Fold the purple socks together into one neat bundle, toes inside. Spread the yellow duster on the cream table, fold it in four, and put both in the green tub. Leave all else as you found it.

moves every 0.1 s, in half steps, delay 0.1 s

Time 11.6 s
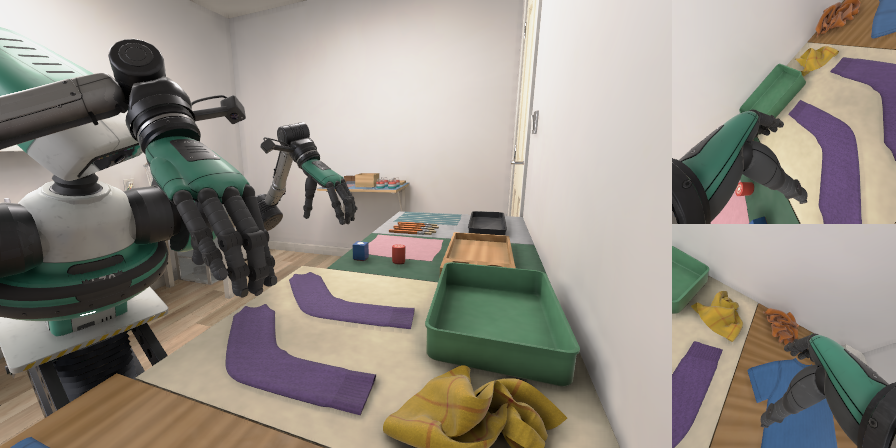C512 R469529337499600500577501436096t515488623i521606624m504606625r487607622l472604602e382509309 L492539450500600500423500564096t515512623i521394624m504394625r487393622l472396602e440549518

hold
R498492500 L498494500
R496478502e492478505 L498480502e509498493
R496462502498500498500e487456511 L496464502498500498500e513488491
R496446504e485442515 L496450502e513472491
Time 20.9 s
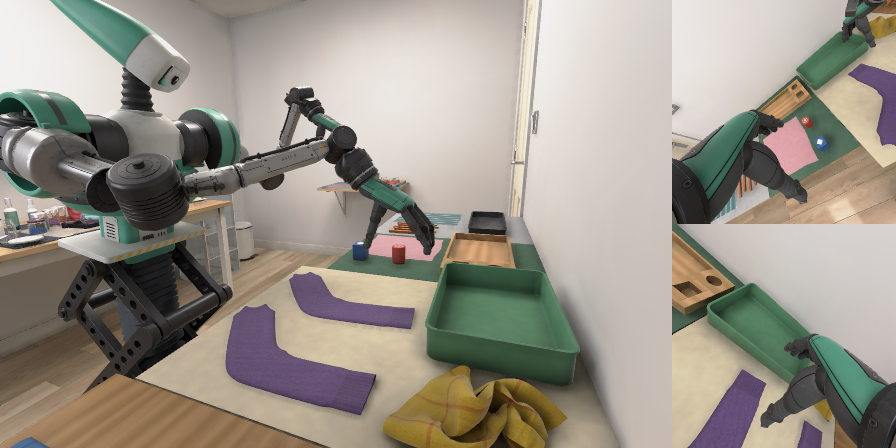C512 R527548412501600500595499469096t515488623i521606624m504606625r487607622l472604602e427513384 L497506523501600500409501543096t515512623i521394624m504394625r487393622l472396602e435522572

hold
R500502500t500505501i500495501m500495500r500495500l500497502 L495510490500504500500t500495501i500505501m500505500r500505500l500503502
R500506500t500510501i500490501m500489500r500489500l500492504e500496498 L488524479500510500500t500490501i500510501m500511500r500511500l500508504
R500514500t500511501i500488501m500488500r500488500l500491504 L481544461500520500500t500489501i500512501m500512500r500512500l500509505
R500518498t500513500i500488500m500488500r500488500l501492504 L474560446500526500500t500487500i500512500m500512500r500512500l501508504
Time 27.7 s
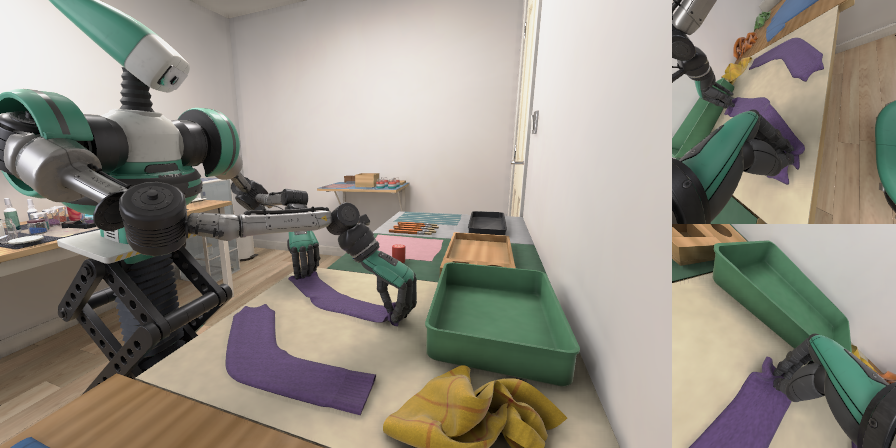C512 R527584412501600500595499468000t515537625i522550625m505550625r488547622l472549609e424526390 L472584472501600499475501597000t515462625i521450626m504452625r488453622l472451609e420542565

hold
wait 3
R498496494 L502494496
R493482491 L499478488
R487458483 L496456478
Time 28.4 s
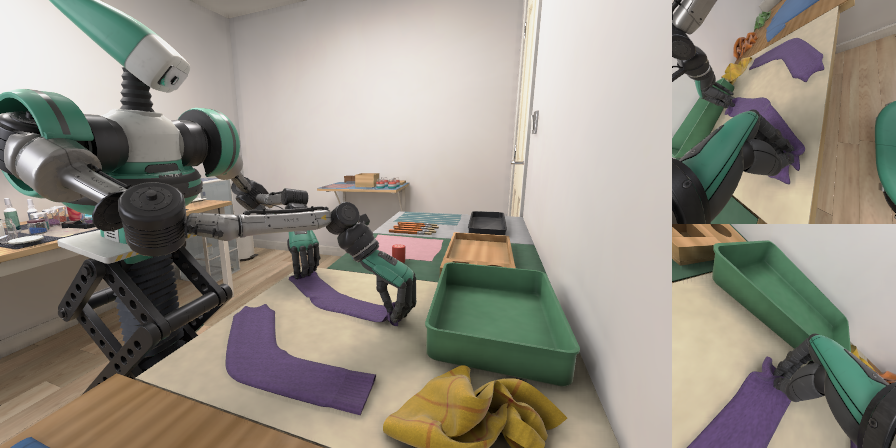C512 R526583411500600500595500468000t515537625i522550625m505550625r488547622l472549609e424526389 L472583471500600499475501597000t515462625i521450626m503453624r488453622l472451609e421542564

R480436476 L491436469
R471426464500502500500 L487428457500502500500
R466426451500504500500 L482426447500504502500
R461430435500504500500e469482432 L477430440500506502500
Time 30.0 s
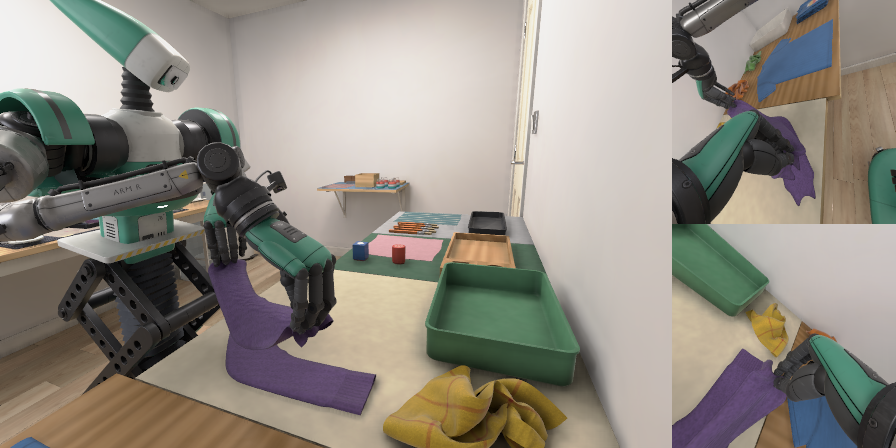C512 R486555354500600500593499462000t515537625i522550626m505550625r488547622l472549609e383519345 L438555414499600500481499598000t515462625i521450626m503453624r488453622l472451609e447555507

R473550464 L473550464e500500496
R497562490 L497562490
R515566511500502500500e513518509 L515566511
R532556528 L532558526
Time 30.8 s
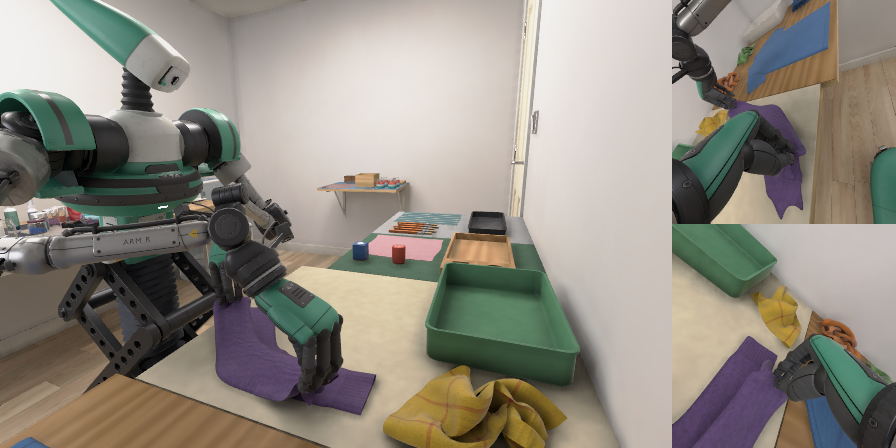C512 R490575354500600500592500462000t515537625i522550626m505550625r488547622l472549609e382524347 L443575415499600500481500598000t515462625i521450626m503453624r488453622l472451609e447556516

R534532527 L532532528
R524522520500500500500 L524524520
R515514513i497483492m500493496 L515516513t504467484
R507506508t502522490i498491496m499500498r499505500l499505501 L506508506t502477490i499509496m501500499r499495500l499495501
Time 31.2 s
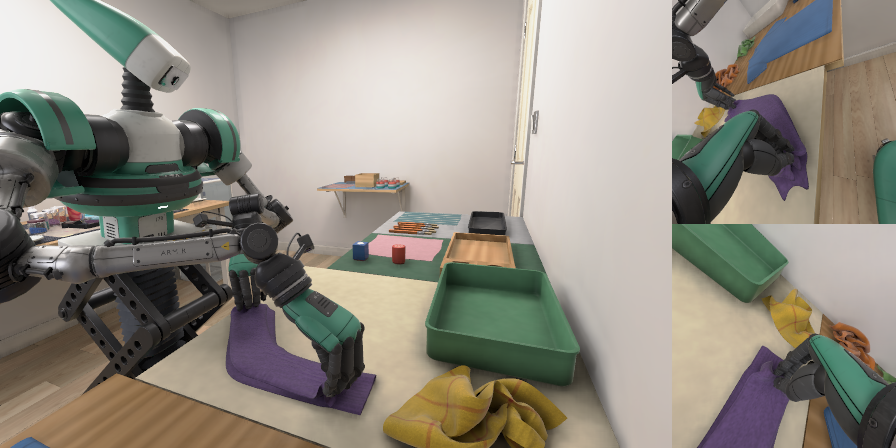C512 R497581359500600500592500462000t515537625i522550626m505550625r488547622l472549609e390528352 L449581420499600500481500598000t515462625i521450626m503453624r488453622l472451609e447554525

Rt500502498i499507500m499511500r500512500l499514501 L502502502t501498497i500494499m500487501r499487501l499488501
Rt499487500i499516500m500519501r500520500l500521500 Lt500513500i499482500m500481501r499477502l500482500
Rt500482501i499517500m500517501r500515500l501518499 Lt500518500i499482499m501484500r500484500l501481499
Ri500514500r501508499l501509499 Li499486500m501488500r501491499l501489499
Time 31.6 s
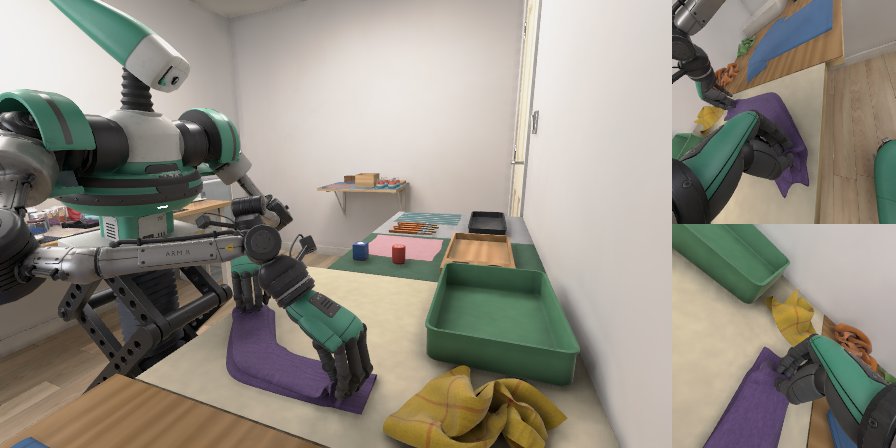C512 R497582360500600500592500462015t515533624i521561626m504564625r487563622l471566610e391528353 L449581421499600500481500598013t515466624i521438625m503438625r486435623l471436610e447554526

R500500500t500494500i500506499r500505500l501504499 Lt500506500i500495500r501497498l501495499
Ri500501500
hold
Rr500501500 L500500500
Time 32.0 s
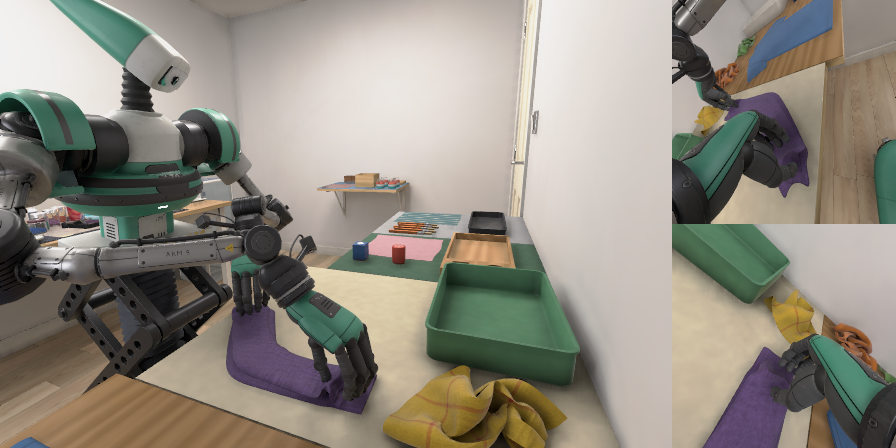C512 R497582360500600500592500462032t515523624i521570626m504570625r487570622l472572609e391529353 L450581421499600500481500598032t515477624i521430625m504430625r487430621l472428609e447554526

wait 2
R500490500 L498496502t500506500i500495500m500494500r500494500l500494500
R500478498 L498492502498500498500t500511500i500489500m500489500r500488500l501491500
R497462492500498498500 L498488504494500498500t500513500i500487500m500487500r500487500l501490501
R495450484500496498500t500497500i500503499m500503500r500503500l500503500 L498486506494500498500
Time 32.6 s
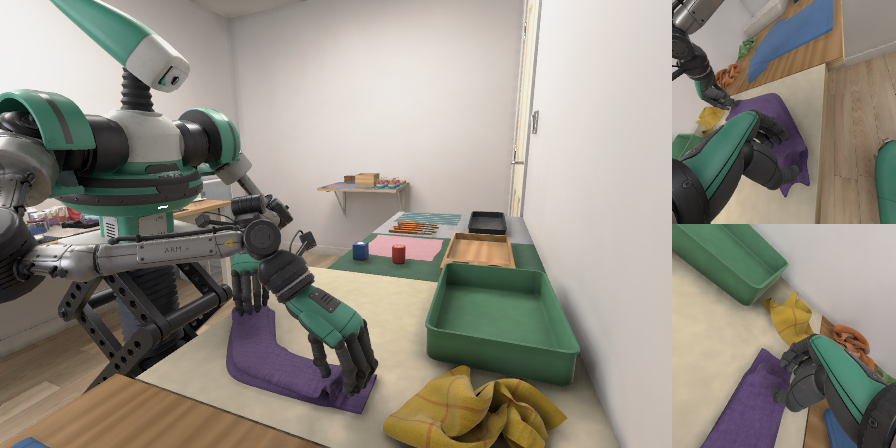C512 R497579360500600500592500462032t515523624i521570626m504570625r487570622l472573609e391528353 L449581421500600499481501598047t515484624i521422626m504421625r487421621l473420609e447554527

R491446463498492496500t500492500i500509499m500509500r500509500l500508500 L497486508494500498500l500497500
R490446445497488492500t500488500i500512500m500512500r500512500l501510500 Ll499497499
R484452427497486490500 L498500504
R483458417497484492500r500505500l500504500e462470473 L498506504
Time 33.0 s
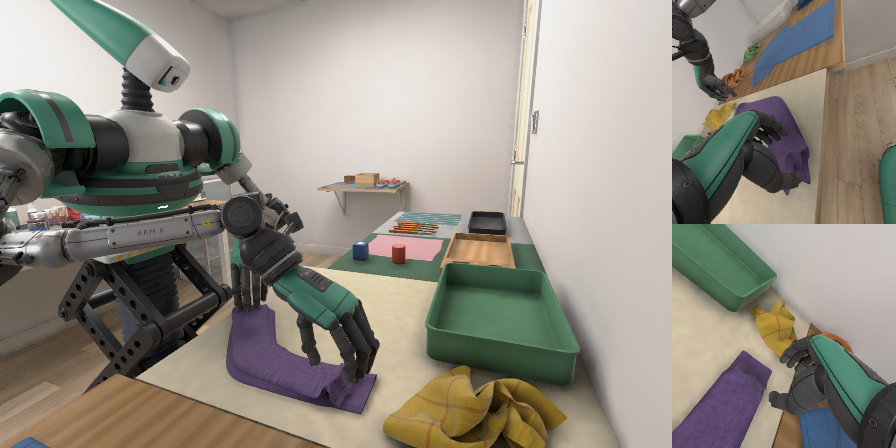C512 R496568351504600499595495468051t515514624i521580625m504580625r487580622l473582609e387524349 L449578422501600495481505598060t515491624i521416625m504415625r487415621l473415609e446553529

R482470421498482494500l499503500e466472477 L498512504l500499500
R481480433500484494500i500501500 L500516502
R484490451500488496500 L500516500
R489496469500492498500 L500512500
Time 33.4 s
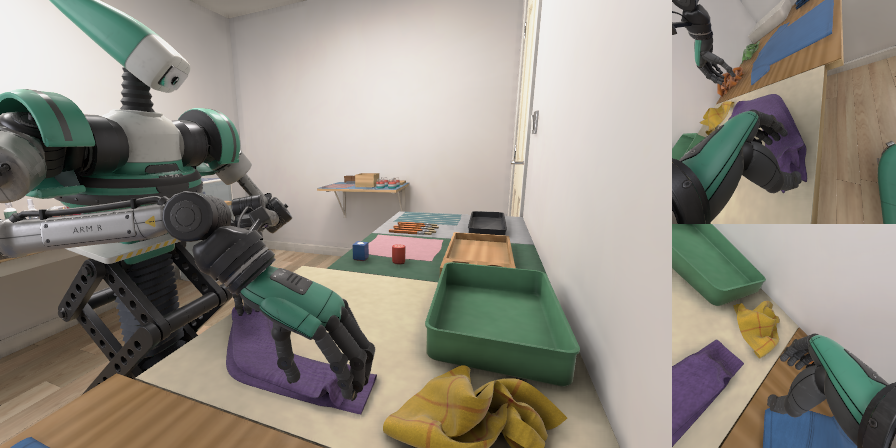C512 R492563336509600498597491479057t515511624i521583625m504583625r487583622l472585609e380519344 L449581423501600495481505598060t515491624i521416625m504415625r487415621l472413609e445553531

R495500486500496500500 L500508500
R498500496
hold
hold
hold
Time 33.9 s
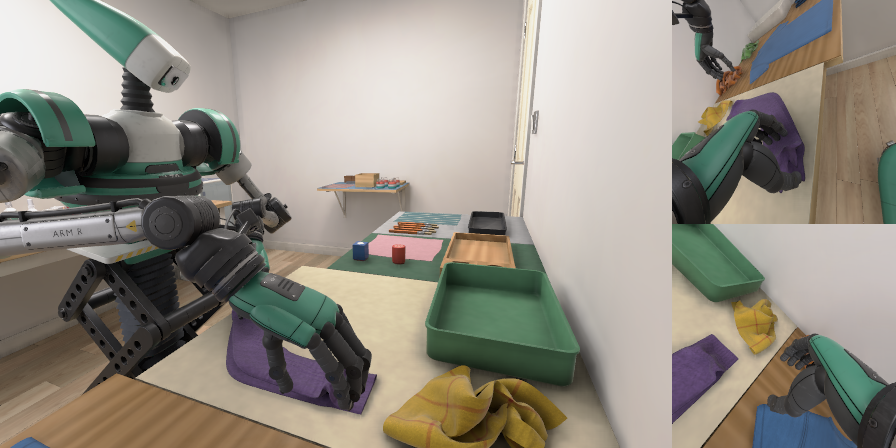C512 R491562333509600498598491482057t515511624i521583625m504583625r487583622l472585609e379518343 L449583423501600495482505598060t515491624i521416625m504415625r487415621l472413609e445554531

L500502500
L500506500
L500508500
L500506500
L500506500
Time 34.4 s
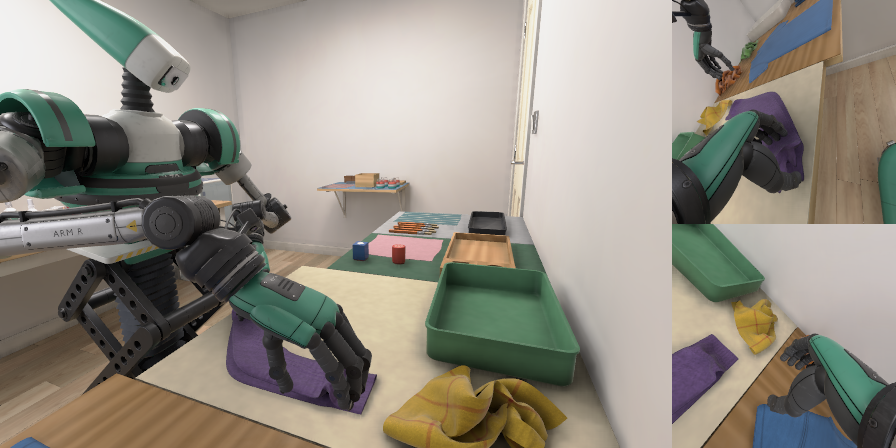C512 R491562333509600498598491482057t515511624i521583625m504583625r487583622l472585609e379518343 L449584423501600495482505598060t515491624i521416625m504415625r487415621l472413609e445554531

L500504498t500495500i500505500m500505500r500505500l500506500
L500502496498500500500
L500500494t500495500i500505500m500505500r500505500l500505500
L500500494t500496500i500505500m500505500r500505500l500506500
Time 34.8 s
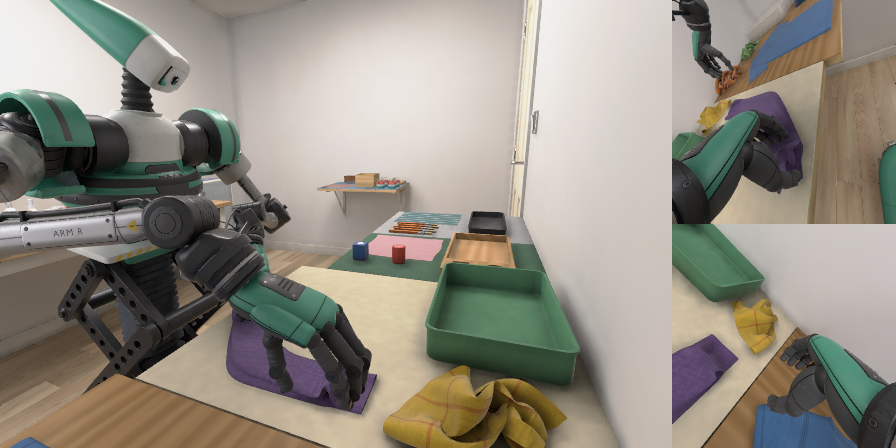C512 R491562333509600498598491482057t515511624i521583625m504583625r487583622l472585609e379518343 L449584422501600495482505598053t515488624i521420625m504419625r487420621l472419609e444554531

L501502492498500500500t500496500i500505500m500505500r500505500l500506500
L501504492t500496500i500505500m500505500r500505500l500506500
L502506494498500498500t500496500i500505500m500505500r500505500l500506500
L502506494t500495500i500505500m500505500r500505500l500505500
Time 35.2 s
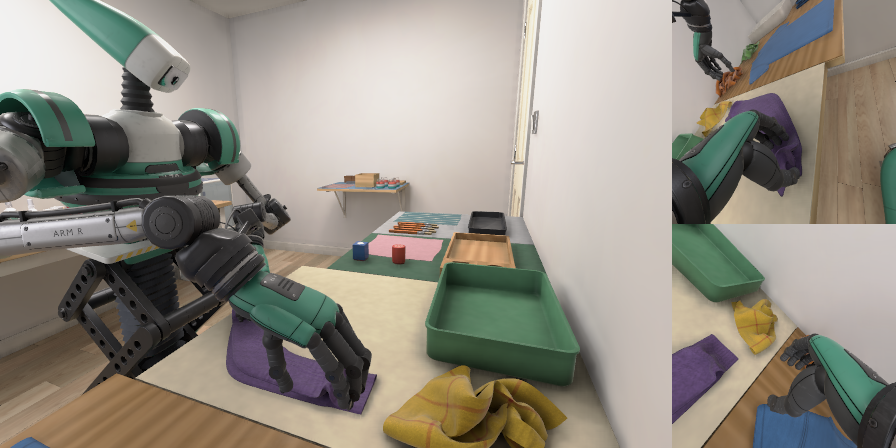C512 R491562333509600498598491482057t515511624i521583625m504583625r487583622l472585609e379518343 L449585421501600494482506598044t515485624i521426626m504425625r487426621l472426609e444554530

L502506494498500500500i500505500m500505500r500505500l500505500
L502506494496500500500t500495500i500506500m500505500r500504500l500505500
L502504494t500495500i500506500m500505500r500504500l500505500
L502506494496500498500t500495500i500506500m500505500r500504500l500505500
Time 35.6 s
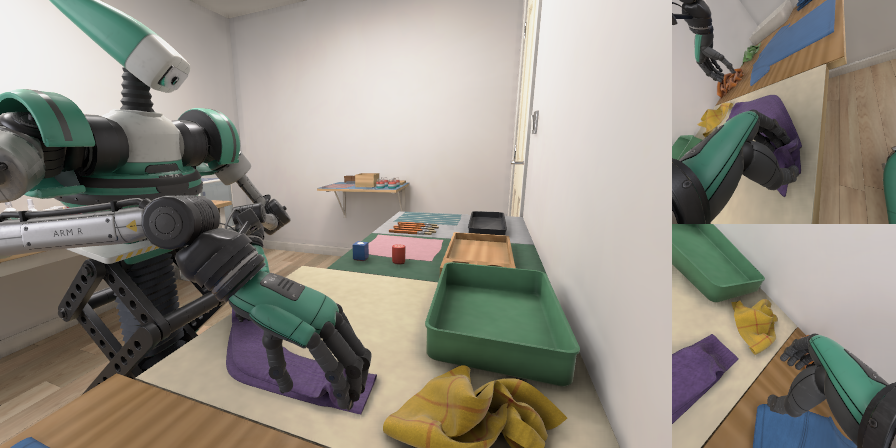C512 R491562333509600498598491482057t515511624i521583625m504583625r487583622l472585609e379518343 L449584419501600492482508598034t515481624i521433626m504432625r487432621l472433609e444555529

L502506494496500498500t500495500i500506500m500505500r500504500l500505500
L502506496496500498500t500495500i500506500m500505500r500504500l500505500
L502506494494500500500t500495500i500506500m500505500r500504500l500505500
L502504494494498500500t500495500i500506500m500505500r500504500l500505500
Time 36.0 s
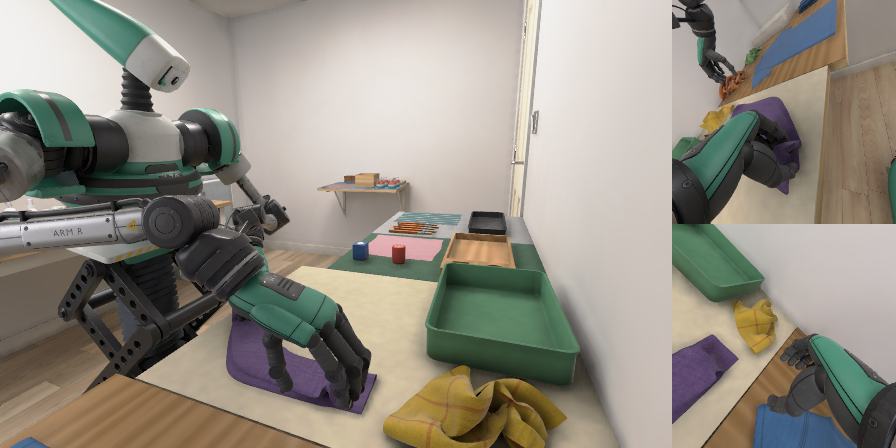C512 R491562333509600498598491482057t515511624i521583625m504583625r487583622l472585609e379518343 L450584418502599490482510598023t515476624i521440626m504438625r487437621l472439609e444555529

L502504494494498498500t500495500i500507499m500505500r500505500l500505500
L502506494494500498500t500495500i500507499m500505500r500505500l501505500
L502506494494500498500t500495500i500506500m500505500r500505500l501505500
L502506494t501495500i500505500m500505500r500505500l500505500
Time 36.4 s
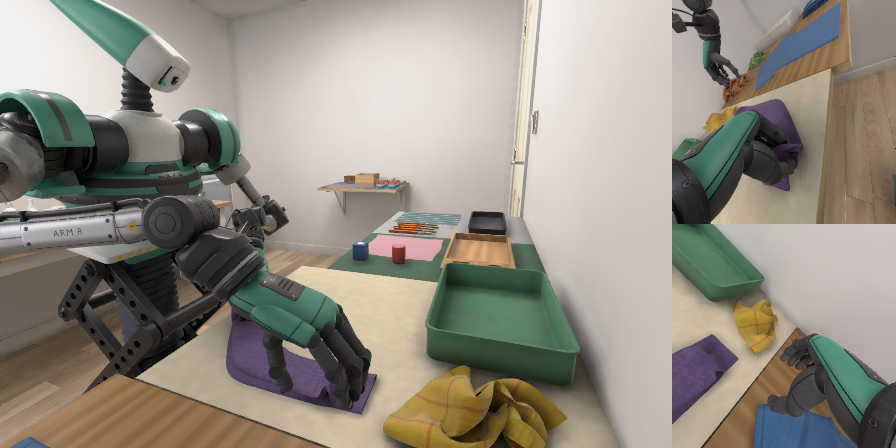C512 R491562333509600498598491482057t515511624i521583625m504583625r487583622l472585609e379518343 L450585416503599486482514597010t514471624i521447626m504444625r487443621l472445609e443555529

Lt501495500i500506499m500505500r500505500l500505500
L502506494t501494500m500506500r500505500
Lt501498500m500506500r500505500
L500506498t501491498i499506498m500502498r500505500
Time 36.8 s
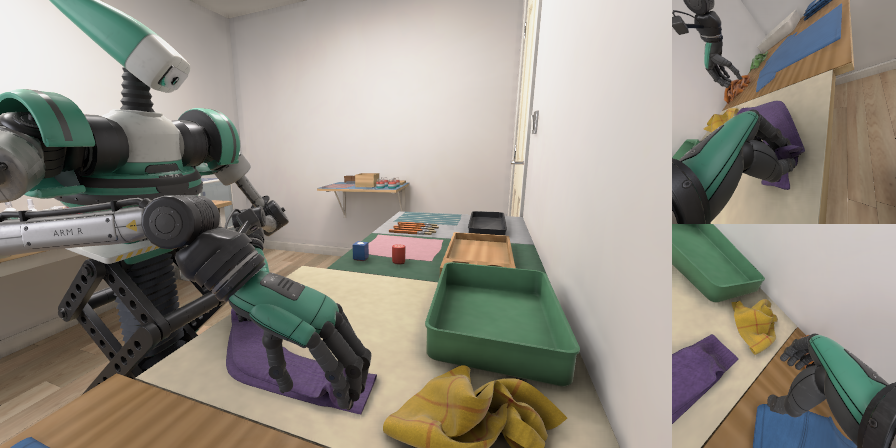C512 R491562333509600498598491482057t515511624i521583625m504583625r487583622l472585609e379518343 L450584415503599485481516597005t514469625i522450626m504449626r487449622l472451609e443556529

Lt503478493i498512495m500505496
Lt504467487i497518492m501508495
Lt505466485i497519491m501510495
hold
Lt505466485i497519491
hold
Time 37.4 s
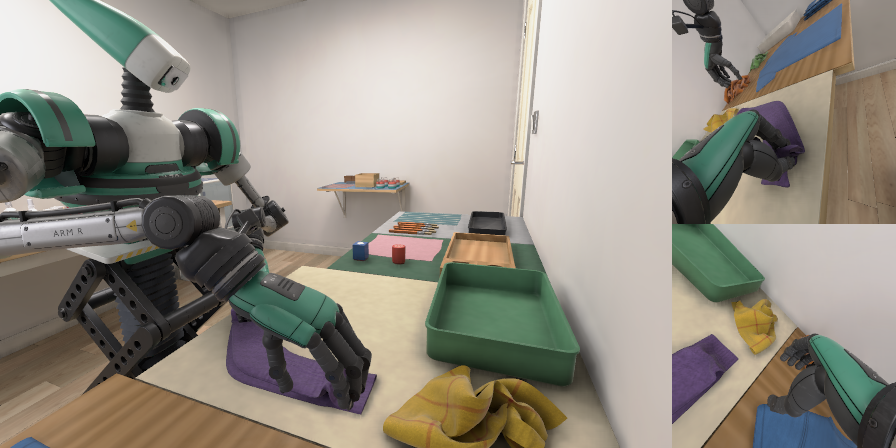C512 R491562333509600498598491482057t515511624i521583625m504583625r487583622l472585609e379518343 L450585415503599485481516597003t514467625i521450626m505449626r487453622l472451609e443556529

hold
L502492498
L504482494500498500500
L507462485500492500500
L512446477500488500500
L519434458500482500500
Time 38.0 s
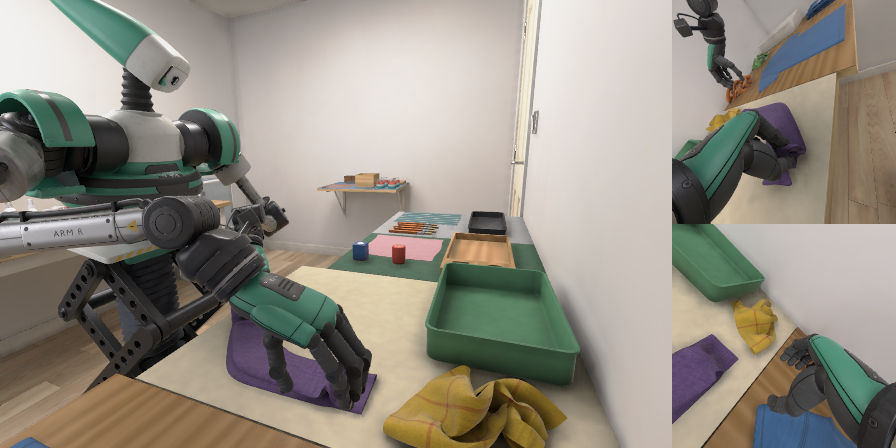C512 R491562333509600498598491482057t515511624i521583625m504583625r487583622l472585609e379518343 L451581414503599485479515597003t514467625i521450626m505449626r487453622l472451609e443556526

L525436442500476500500
L533450429498470500500
L536466421498466500500
L536490419498466500500
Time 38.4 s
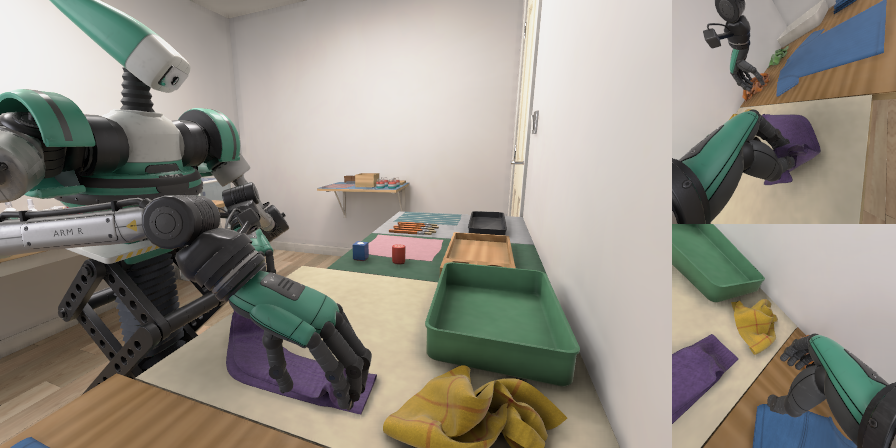C512 R491562333509600498598491482057t515511624i521583625m504583625r487583622l472585609e379518343 L456569402506599485463516592003t514467625i521450626m505448626r487453622l472451609e445557510

L534510421500468500500
L533528429500472498500
L529536438498476498500
L522540450498482498500e491492461
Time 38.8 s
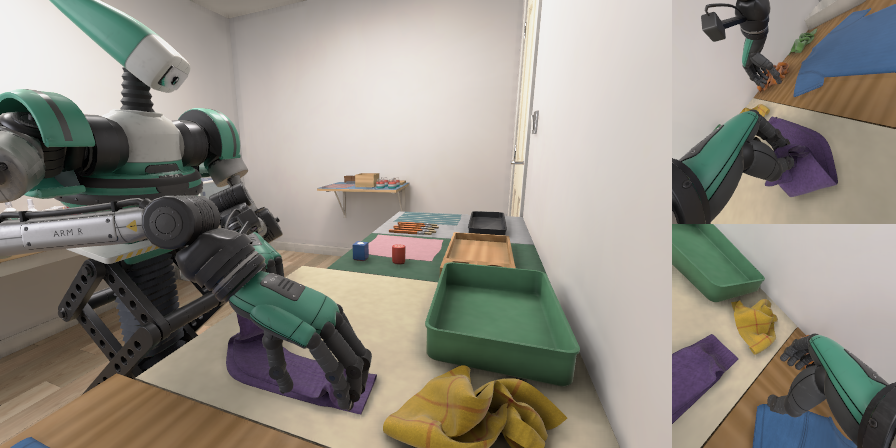C512 R491562333509600498598491482057t515511624i521583625m504583625r487583622l472585609e379518343 L464570386509599487444516581003t513467624i521450626m505448626r487453622l472451609e443555492

L517540461498490500500e504486472
L512532473500494500500e513486483
L509522483t506468486e513488491
L501512492t504478492i499509496m499503497r499493501l498493501e508496497
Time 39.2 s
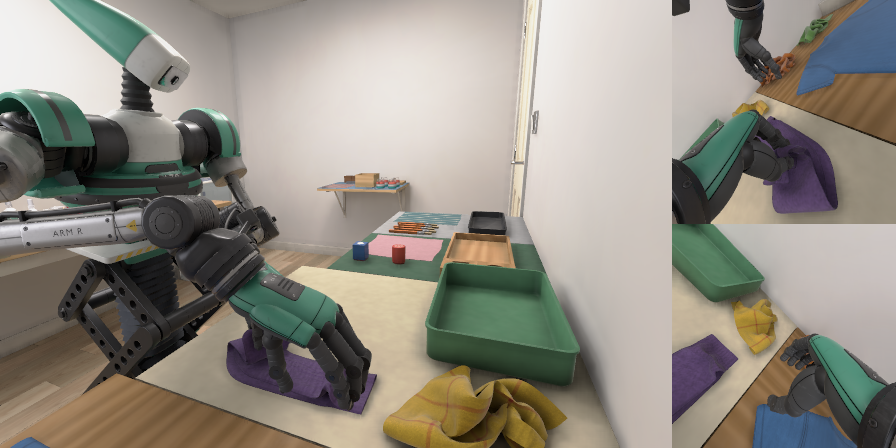C512 R491562333509600498598491482057t515511624i521583625m504583625r487583622l472585609e379518343 L468577378511599487436517575003t513467624i521450626m505448626r487453622l472451609e443553485

Lt503499498i500490500m499487500r499484501l498481502
Lt502514500i499480500m499481500r500476500l500475500
Lt502518501i499477499m500484499r500483500l502481499
Li499482499m500487499r502492499
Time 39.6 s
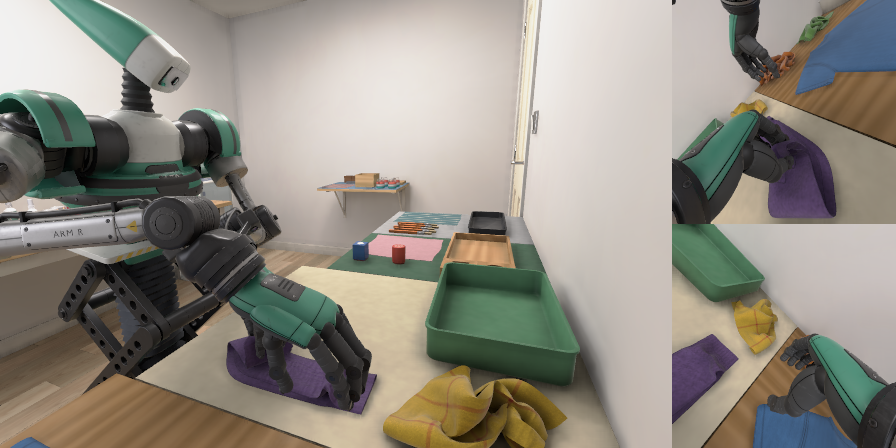C512 R491562333509600498598491482057t515511624i521583625m504583625r487583622l472585609e379518343 L468579377511599487436517575014t515468623i521441626m504437626r486437623l471434611e444552485

L500500500t500506500i500492499m500493499r501494499l501495499
Lt500501500i500498500m500497500
Li500501501
hold
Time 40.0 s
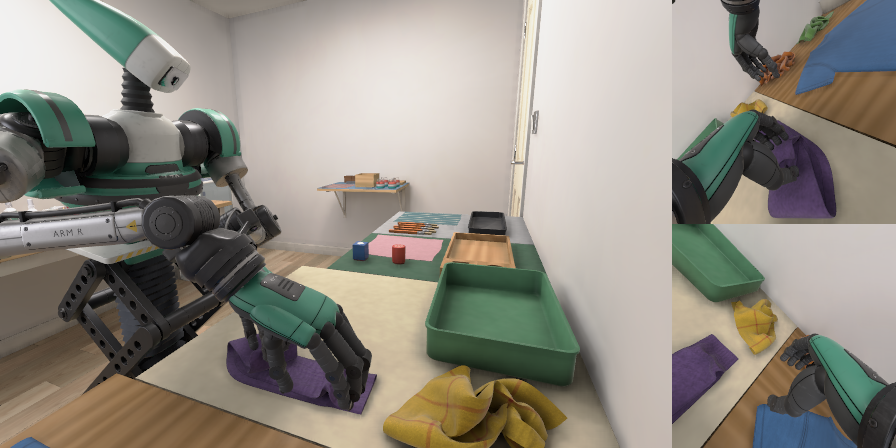C512 R491562333509600498598491482057t515511624i521583625m504583625r487583622l472585609e379518343 L468579377511599487436517575043t515482624i521424625m504425625r488426622l473423609e444552485

hold
hold
L500490502
L502476506
R500500502 L505458514
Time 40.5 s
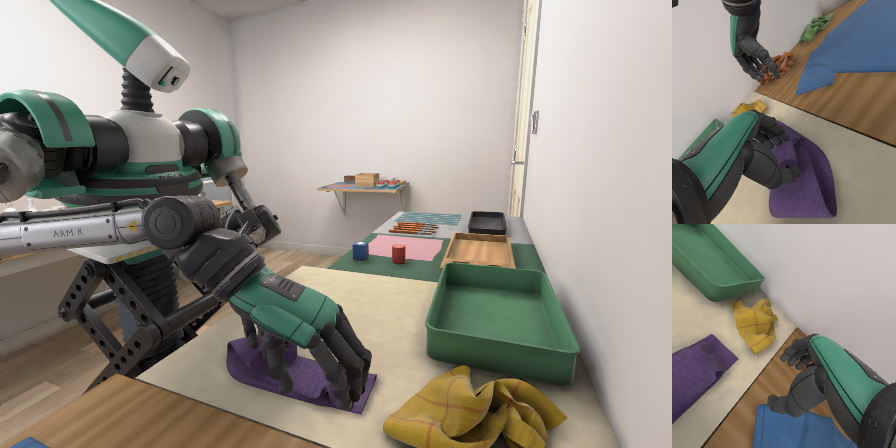C512 R491562333509600498598491482057t515511624i521583625m504583625r487583622l472585609e379518343 L468577377511599487436517575042t515482625i521425626m504425625r488424621l473422609e444552485

R503500508 L510448525
R506502522 L517444543502500502500
R511504535 L525448558504502504500
R514508549 L532454576506502504500e534490547
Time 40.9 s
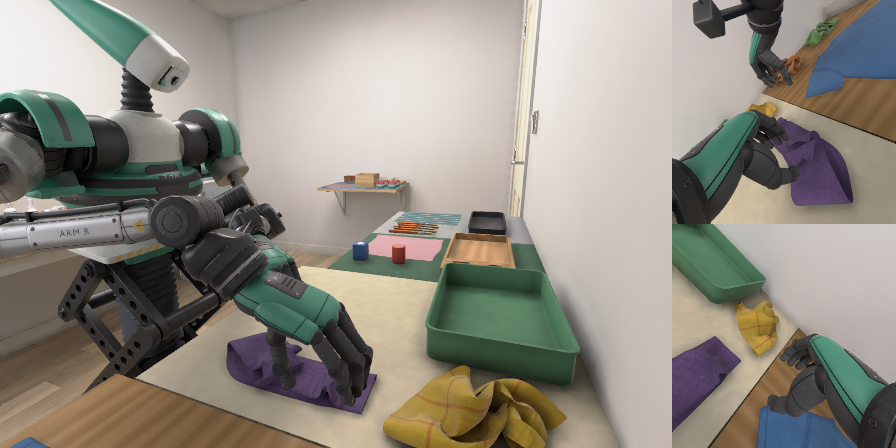C512 R492563336509600498598491482057t515511624i521583625m504583625r487583622l472585609e379519344 L471567383510599488436516575042t515482625i521425626m504425625r488424621l473422609e447551487

R519512559500502502500t500498500i500502500m500502500r500502500l500502500 L539462585508502505500e551478564
R521518565500508506500 L545470591506498506500e548478570
R521524563503514510500 L551478592506496504500e532488570
R521528561503518512500 L555488590504492504500e517496569
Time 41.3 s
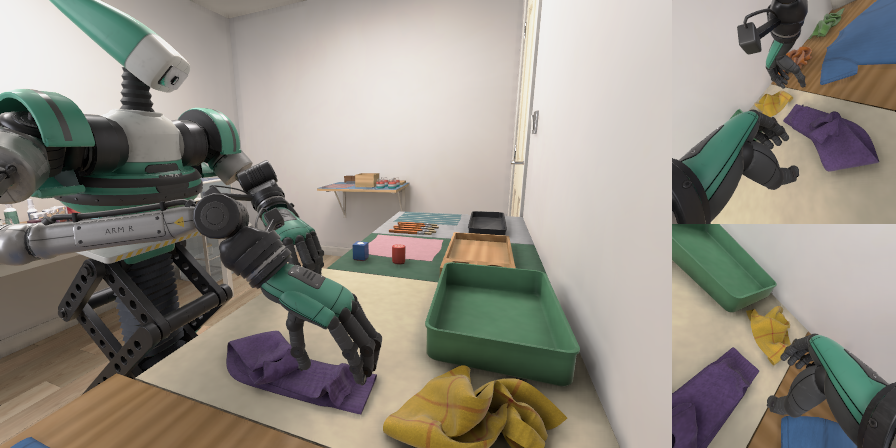C512 R496566348506600499597494478060t515509624i521584625m504584625r487585622l472587609e383521346 L479559401507599492435511576042t515482625i521425626m504425625r488424621l473422609e455548499

R521532559505522516500 L557492588502488502500e510496569
R518536549503520514500 L559494582500486500500e505494568
R513542537503514510500 L558494578500488500500
R506548520502508506500 L556496568502488500500
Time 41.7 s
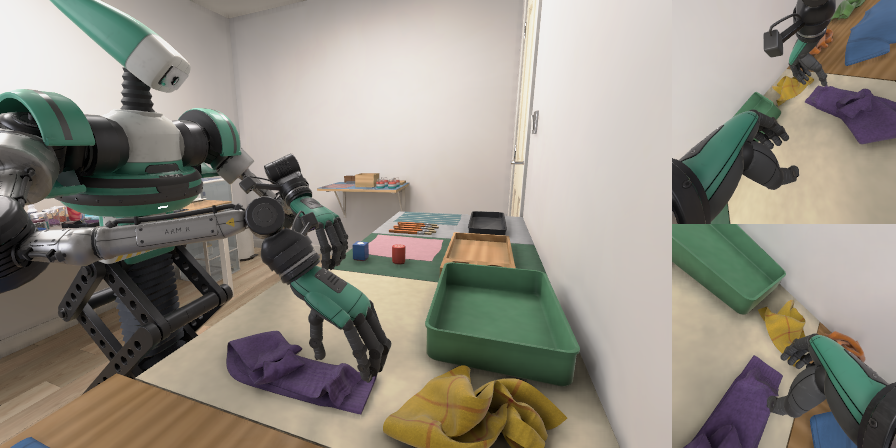C512 R499573359497600501594503465061t515509624i521585625m504585625r487585622l472587609e393524352 L491557419507600493429510570042t515482625i521425626m504425625r488424621l473422609e458547514

R500546506 L549496558502490500500
R500534500 L535496541502492500500
R500524500 L522496528
L511498513500498500500
